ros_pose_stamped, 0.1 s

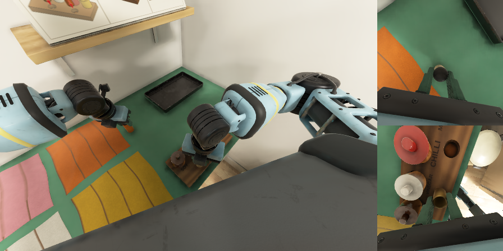R 331 -113 55, 0 0 -100, -58 -82 0, 29. L 581 126 59, 29 -12 -95, -37 -93 0, 29. Base. Head -19 54. Camera 196 -24 481, 55 -19 -81, -32 -95 0
right_pose: {position: {x: 0.3311, y: -0.1128, z: 0.0550}, orientation: {x: 0.953, y: -0.303, z: -0.002, w: 0.000}}
right_gripper: {position: 0.0287}
left_pose: {position: {x: 0.5808, y: 0.1259, z: 0.0593}, orientation: {x: 0.970, y: -0.184, z: 0.156, w: 0.031}}
left_gripper: {position: 0.0290}
base: {forward: 0.0000, left: 0.0000, turn_left: 0.000}
head: {pan: -0.330, tilt: 0.948}

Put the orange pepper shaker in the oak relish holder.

right_pose: {position: {x: 0.3311, y: -0.1128, z: 0.0540}, orientation: {x: 0.953, y: -0.303, z: -0.002, w: 0.000}}
right_gripper: {position: 0.0427}
left_pose: {position: {x: 0.5812, y: 0.1258, z: 0.0593}, orientation: {x: 0.970, y: -0.184, z: 0.156, w: 0.031}}
left_gripper: {position: 0.0232}
base: {forward: -0.0001, left: 0.0001, turn_left: 0.000}
